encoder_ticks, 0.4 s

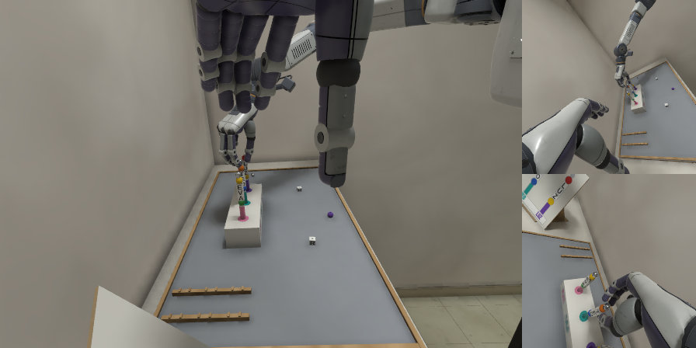R joints 95 61 -116 99 95 -31 -10, 561 -264 190, 0 0 -100, 72 69 -1, 20, tips 15 29 124, 24 64 125, 6 64 125, -10 40 66, -21 39 59. L joints 42 49 -24 120 88 -75 -15, 479 151 363, 11 -23 -97, -40 88 -26, 96, tips 15 12 123, 21 -106 124, 4 -106 125, -13 -107 122, -28 -104 102. Torso joints 851. Base. Camera 493 349 408, 3 -92 -39, -100 -1 -7
3125,2740,725,3177,3129,1692,1936,20,15,29,124,24,64,125,6,64,125,-10,40,66,-21,39,59,2531,2611,1772,3409,3053,1197,1876,96,15,12,123,21,-106,124,4,-106,125,-13,-107,122,-28,-104,102,851,0,0,2048

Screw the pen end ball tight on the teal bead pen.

2962,2695,964,3010,3404,1431,1335,20,15,29,124,24,64,125,6,65,126,-10,40,66,-21,39,59,2537,2612,1770,3407,3056,1196,1876,96,15,12,123,21,-106,124,4,-106,125,-13,-107,122,-28,-104,102,849,0,0,2048
